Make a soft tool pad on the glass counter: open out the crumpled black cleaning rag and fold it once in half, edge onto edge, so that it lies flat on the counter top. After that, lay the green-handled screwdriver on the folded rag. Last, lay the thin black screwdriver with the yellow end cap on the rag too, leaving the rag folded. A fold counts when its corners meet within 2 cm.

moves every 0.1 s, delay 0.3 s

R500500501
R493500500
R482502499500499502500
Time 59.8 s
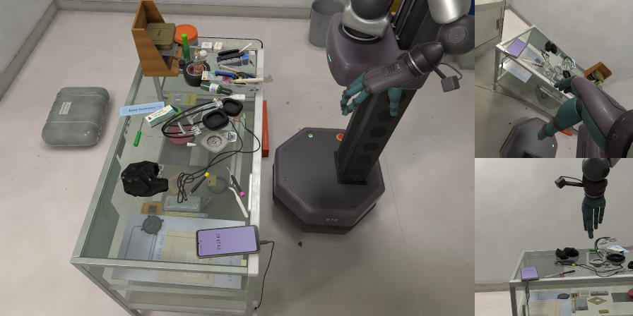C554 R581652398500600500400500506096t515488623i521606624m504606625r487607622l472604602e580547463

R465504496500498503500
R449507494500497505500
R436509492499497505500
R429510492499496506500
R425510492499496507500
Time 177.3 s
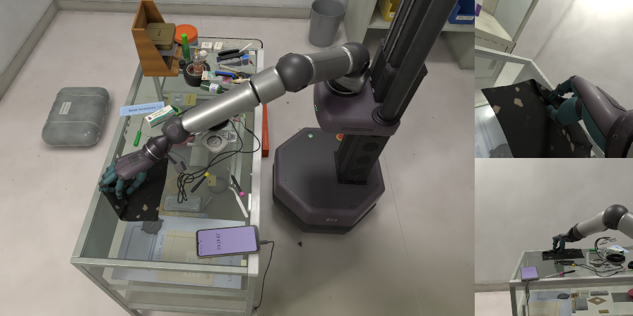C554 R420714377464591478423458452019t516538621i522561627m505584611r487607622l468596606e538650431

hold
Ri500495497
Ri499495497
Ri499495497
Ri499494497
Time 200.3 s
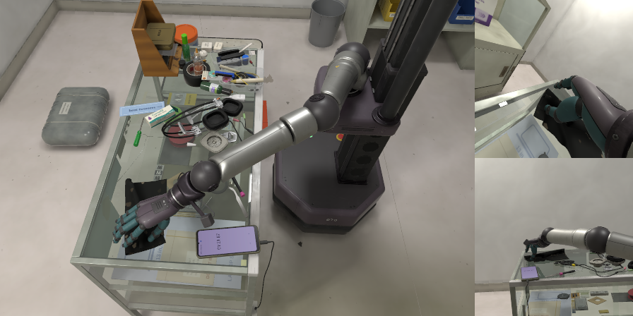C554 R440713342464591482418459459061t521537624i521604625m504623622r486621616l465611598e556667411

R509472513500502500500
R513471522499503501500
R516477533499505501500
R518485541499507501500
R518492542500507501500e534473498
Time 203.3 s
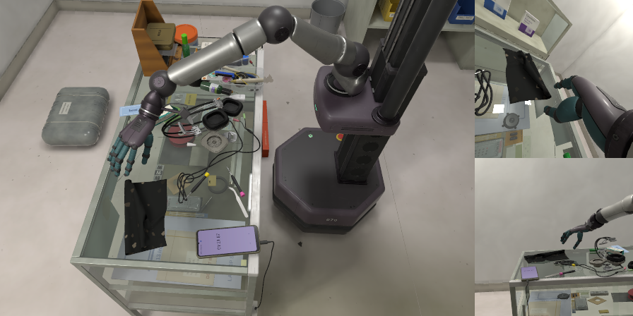C554 R427706399485596475452471417064t522535625i521604625m504623622r486621616l465611598e525638465

hold
hold
R496503494499500500500
R491507487498500501500
R486511481497500502500
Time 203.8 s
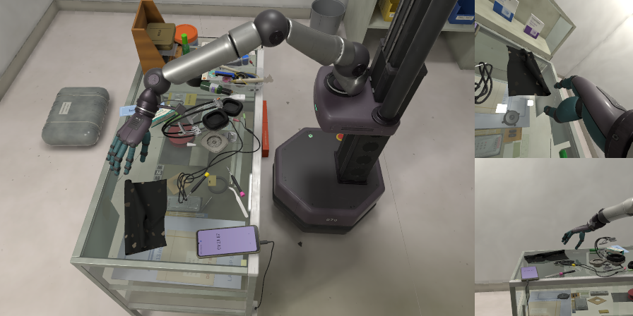C554 R426706400486596474455471416064t522535625i521604625m504623622r486621616l465611598e524640465

R483512478496501502500
R483512478496501502500
R484511479496500502500
R489508485497500502500
hold
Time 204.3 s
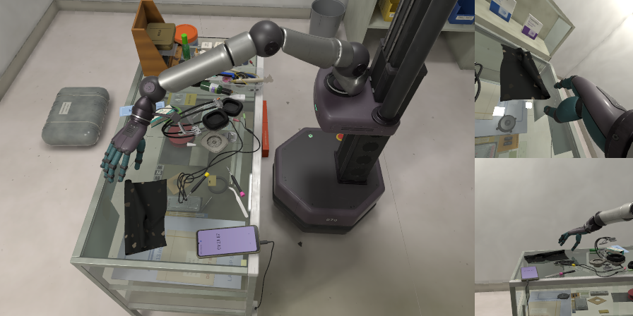C554 R421710393484594471455467417064t522535625i521604625m504623622r486621616l465611598e519649462

hold
hold
hold
hold
R500499497
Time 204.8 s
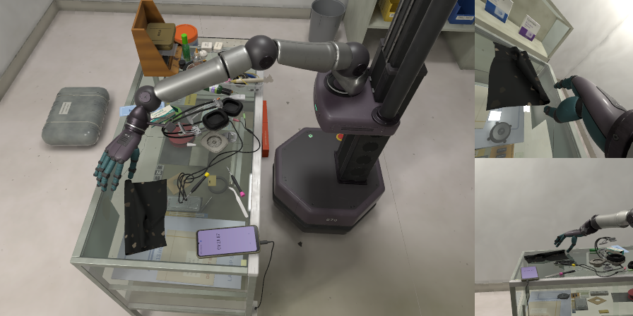C554 R418712389483594469455465418064t522535625i521604625m504623622r486621616l465611598e517656460

R499499493
R499499489
R500499488
R503499487
R505497488
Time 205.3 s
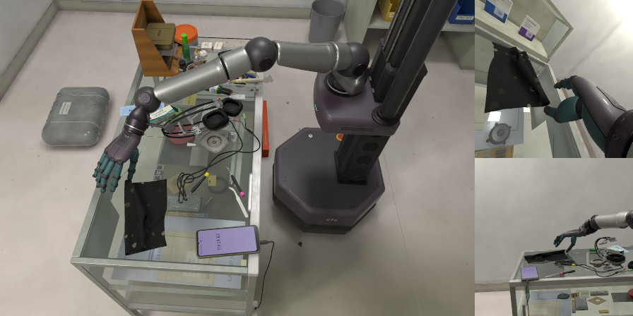C554 R417712387483593469455464418064t522535625i521604625m504623622r486621616l465611598e517659459

R508495490
R510492493
R512488495
R512486497
R509489499
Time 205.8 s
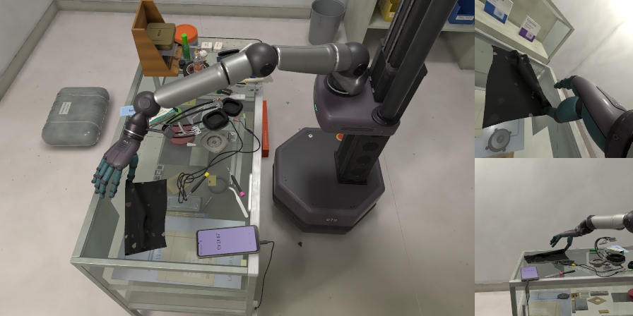C554 R419712383483593469455465418064t522535625i521604625m504623622r486621616l465611598e518659456

hold
hold
hold
hold
hold
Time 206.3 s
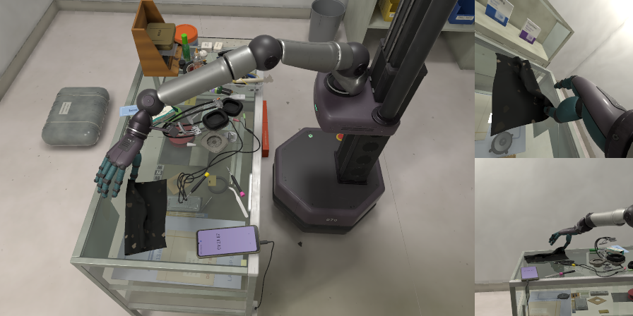C554 R422708382483593469455464418064t522535625i521604625m504623622r486621616l465611598e520653457

Ri501503499
Ri501491503
Ri503487503
Ri504487503
Ri502487502
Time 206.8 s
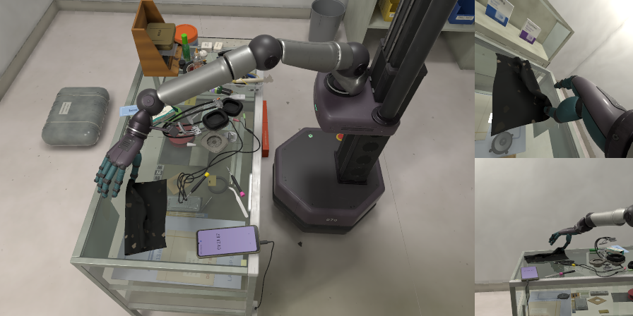C554 R422708382483593469455464418064t522535625i521604625m504623622r486621616l465611598e520653457

Ri500487501
Ri499487501
Ri499487500
Ri499487499
Ri499487499
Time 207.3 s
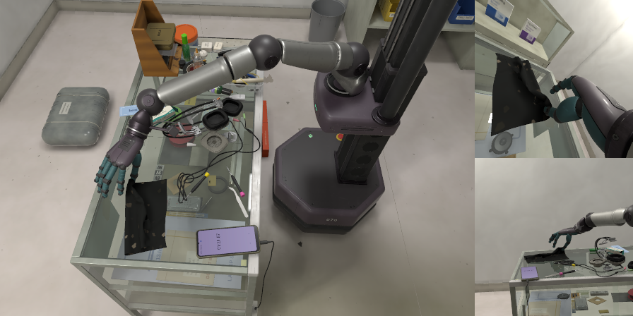C554 R422708382483593469455464418052t522534625i524581629m504623622r486621616l465611598e520653457

Ri499487498
Ri499488497
Ri499488497
Ri499488496
Ri499490496
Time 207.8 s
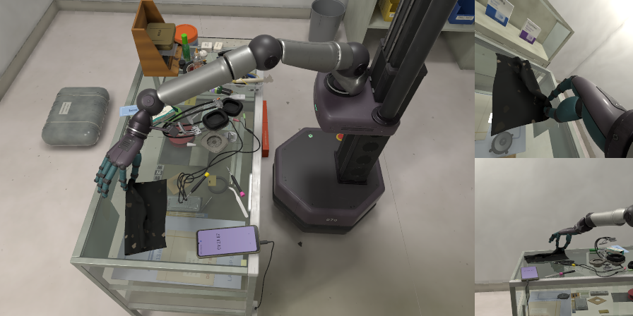C554 R422708382483593469455464418042t522534625i522560627m504623622r486621616l465611598e520653457

Ri499494497
Ri499496498
Ri499497498
R503495499
R507489496500501500500i500497498
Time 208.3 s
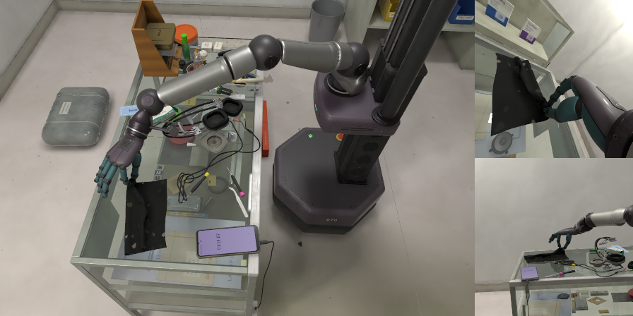C554 R422708382483593469455464418037t522534625i521548622m504623622r486621616l465611598e520653457

R511481493i500497497
R515476491500502500500i500496497
R516472489i500496497
R517472488500502500500i500495497
R518471488500502500500i500495497
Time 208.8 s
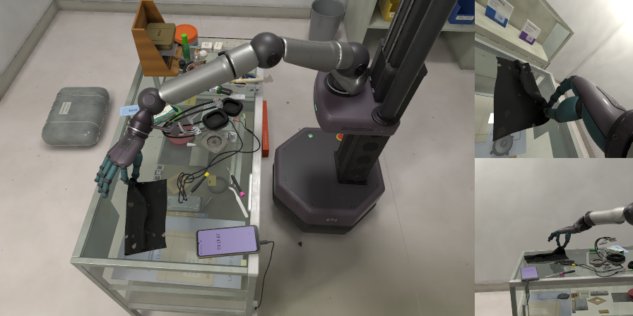C554 R424704380483594469454465418036t522533625i520546620m504623622r486621616l465611598e522649456

R518471488500502500500i499496497
R520474489500502500500i499496497
R523480492500502500500i499496497
R525488496i500496497e519475498
R525496499i500496497
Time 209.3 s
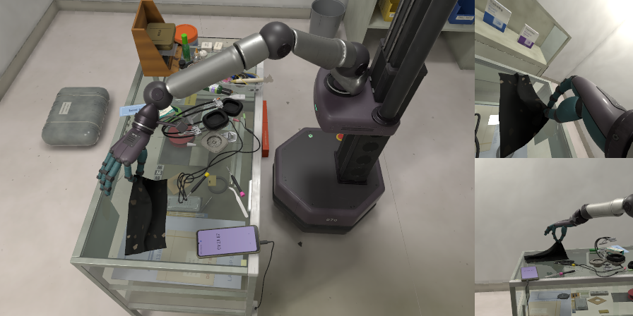C554 R430694375482594470452465420036t521532626i520543618m504623622r486621616l465611598e528640454

R521501501i499496496
hold
hold
Ri498496496
R502499501
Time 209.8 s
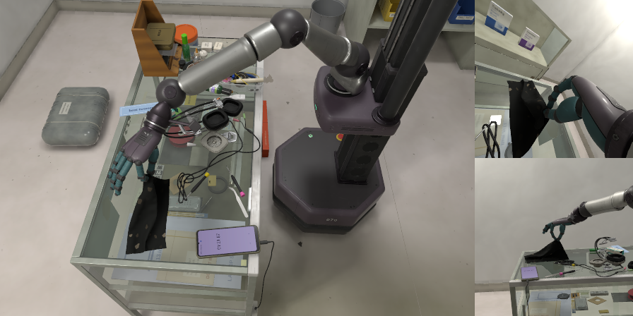C554 R438692374482594470451465420036t521531626i522541615m504623622r486621616l465611598e534632454

Ri498496496
Ri499496496
Ri499496496
Ri499496496
Ri499496495
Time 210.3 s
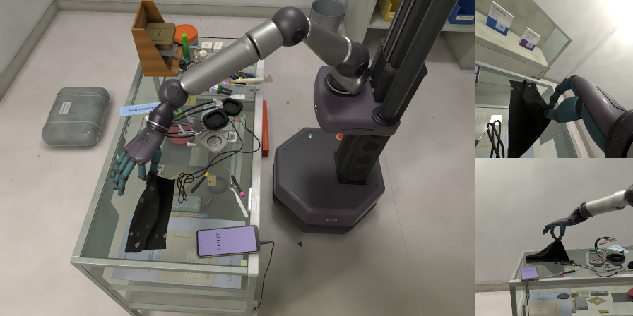C554 R439692374482594470451465420036t521531626i520540613m504623622r486621616l465611598e534631454

hold
Ri500496496
hold
hold
hold
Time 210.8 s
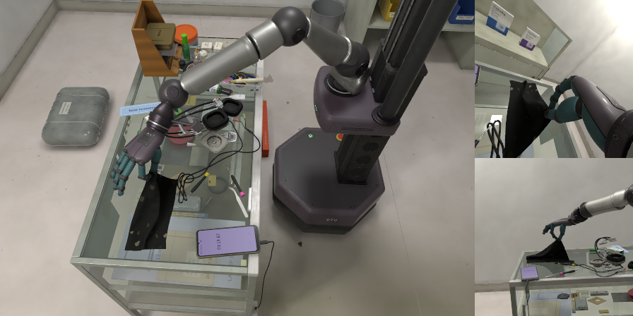C554 R439692374482594470451465420035t522531626i520539610m504623622r486621616l465611598e534631454

hold
hold
R509501500
R517504500
R526506500
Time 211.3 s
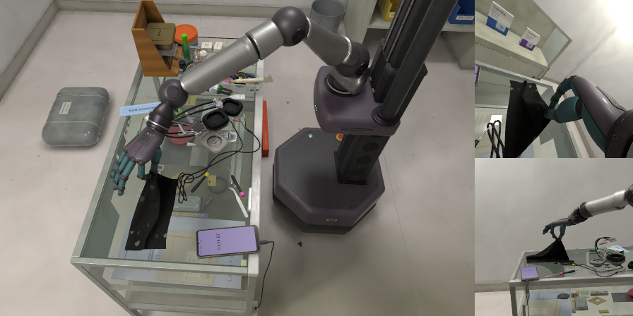C554 R439692374482594470451465420035t522531626i520539610m504623622r486621616l465611598e534631454

R530507500
R532509501
R532509502
R529511505
R526512509
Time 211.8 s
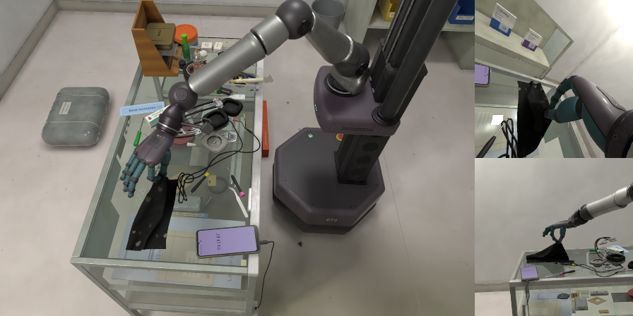C554 R447694373481593470451464420035t522531626i520539610m504623622r486621616l465611598e538626457

R522513511
R518513513
R513509509
R507505506
hold
